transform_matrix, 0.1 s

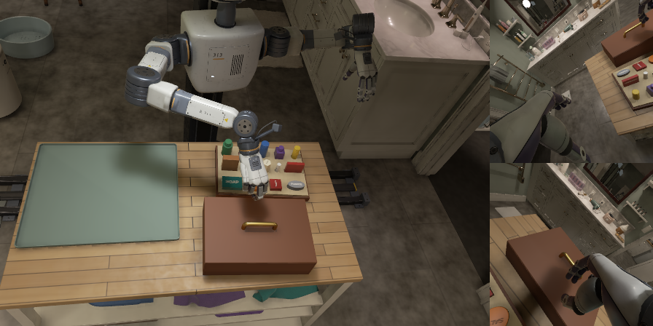R 660 -77 176, 0 0 -100, 100 8 0, 28, tips 15 25 125, 23 69 126, 6 68 126, -10 40 66, -22 39 60. L 400 391 299, 0 0 -100, -100 0 0, 96, tips 15 12 123, 21 -106 124, 4 -106 125, -13 -107 122, -28 -104 102. Base. Camera 1244 -475 1153, -55 32 -77, 33 93 15
right matrix: -0.084 0.997 -0.002 0.660 0.996 0.083 -0.004 -0.077 -0.004 -0.002 -1.000 0.176; gripper: 0.028; thumb: 0.015 0.025 0.125; index: 0.023 0.069 0.126; middle: 0.006 0.068 0.126; ring: -0.010 0.040 0.066; little: -0.022 0.039 0.060
left matrix: 0.000 -1.000 -0.002 0.400 -1.000 0.000 0.000 0.391 0.000 0.002 -1.000 0.299; gripper: 0.096; thumb: 0.015 0.012 0.123; index: 0.021 -0.106 0.124; middle: 0.004 -0.106 0.125; ring: -0.013 -0.107 0.122; little: -0.028 -0.104 0.102
base: 0.000 0.000 0.000

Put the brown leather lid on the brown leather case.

right matrix: 0.082 0.997 0.006 0.706 0.997 -0.082 -0.004 -0.079 -0.003 0.007 -1.000 0.174; gripper: 0.027; thumb: 0.015 0.026 0.125; ring: -0.010 0.041 0.066; little: -0.021 0.039 0.060
left matrix: 0.000 -1.000 -0.001 0.400 -1.000 0.000 -0.001 0.391 0.001 0.001 -1.000 0.299
